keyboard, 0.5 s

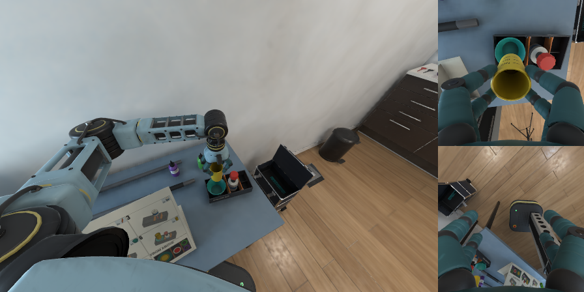R 499 304 -64, 0 100 0, -25 0 -97, 88, tips 19 -52 131, 19 52 131, -19 52 131, -19 -52 131. L -11 491 324, 0 100 0, 96 0 27, 35, tips 19 26 130, 19 -25 130, -19 -25 130, -19 25 130. Base. Head 18 48. Camera 1498, 0 74 67, 100 0 0

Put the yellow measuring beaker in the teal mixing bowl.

L> f62 s2 x15
